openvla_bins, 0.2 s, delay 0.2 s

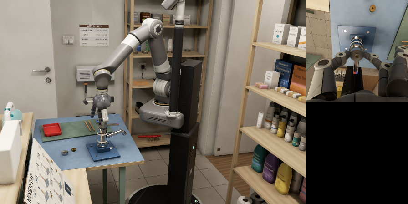R -281 118 1617, -5 94 34, -41 -33 85, 36, tips 0 -32 175, 30 113 167, 0 27 177, -30 113 166. Base. Camera 834, 5 -94 -33

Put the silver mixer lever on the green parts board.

128 125 127 128 128 128 35 128 128 128 128 129 128 128 128 128 128 124 130 128 128 128
